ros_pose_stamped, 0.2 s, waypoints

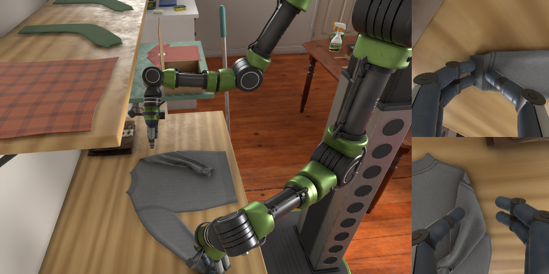R 617 -135 82, 11 0 -99, 0 -100 0, 40, tips 0 -29 145, 12 28 146, -12 28 146. L 450 353 18, 0 0 -100, 63 -78 0, 13, tips 0 15 145, 12 -16 146, -12 -15 146. Base. Camera 503 767 784, -8 -78 -61, -99 11 -1
right_pose: {position: {x: 0.6174, y: -0.1348, z: 0.0818}, orientation: {x: 0.999, y: -0.001, z: 0.054, w: 0.000}}
right_gripper: {position: 0.0404}
right_thumb: {thumb_x: 0.0000, thumb_y: -0.0293, thumb_z: 0.1452}
right_index: {index_x: 0.0115, index_y: 0.0281, index_z: 0.1463}
right_middle: {middle_x: -0.0115, middle_y: 0.0283, middle_z: 0.1464}
left_pose: {position: {x: 0.4502, y: 0.3531, z: 0.0178}, orientation: {x: 0.942, y: 0.335, z: 0.000, w: 0.002}}
left_gripper: {position: 0.0134}
left_thumb: {thumb_x: 0.0000, thumb_y: 0.0153, thumb_z: 0.1454}
left_index: {index_x: 0.0115, index_y: -0.0156, index_z: 0.1459}
left_middle: {middle_x: -0.0115, middle_y: -0.0150, middle_z: 0.1460}
base: {forward: 0.0000, left: 0.0000, turn_left: 0.000}

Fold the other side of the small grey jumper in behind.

right_pose: {position: {x: 0.6174, y: -0.1347, z: 0.0818}, orientation: {x: 0.999, y: -0.001, z: 0.054, w: 0.001}}
right_gripper: {position: 0.0403}
right_thumb: {thumb_x: 0.0000, thumb_y: -0.0300, thumb_z: 0.1453}
right_index: {index_x: 0.0115, index_y: 0.0284, index_z: 0.1463}
right_middle: {middle_x: -0.0115, middle_y: 0.0282, middle_z: 0.1464}
left_pose: {position: {x: 0.4517, y: 0.3502, z: 0.0142}, orientation: {x: 0.942, y: 0.335, z: -0.001, w: 0.002}}
left_gripper: {position: 0.0062}
left_thumb: {thumb_x: 0.0000, thumb_y: 0.0103, thumb_z: 0.1454}
left_index: {index_x: 0.0115, index_y: -0.0120, index_z: 0.1465}
left_middle: {middle_x: -0.0115, middle_y: -0.0113, middle_z: 0.1466}
base: {forward: 0.0000, left: 0.0000, turn_left: 0.001}
